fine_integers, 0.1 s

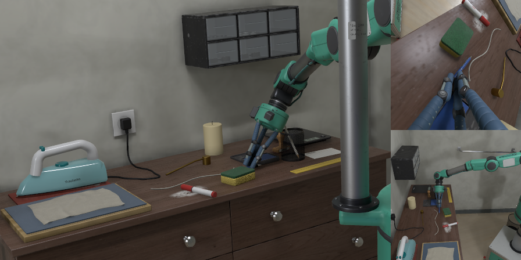R 751 580 22, -40 41 -82, -58 58 57, 12. Camera -1256 156 631, 93 28 -23, 27 -96 -7
75057,57980,2181,10645,-25889,-8153,1248

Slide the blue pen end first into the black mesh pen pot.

75940,57436,5784,11437,-26380,-7437,957
